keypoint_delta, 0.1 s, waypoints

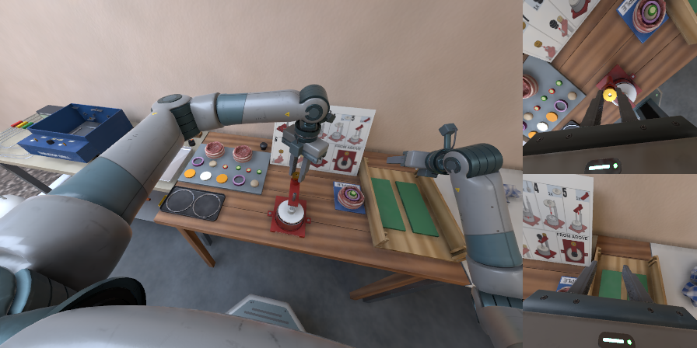R 511 478 468, 14 71 69, 98 0 -20, 60. L 122 477 405, 0 100 0, 68 0 -74, 30. Base. Camera 669, 0 76 65, 100 0 0

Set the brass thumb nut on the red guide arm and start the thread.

R499500501502501498502500498 L499501500481500522522500478 B500500500
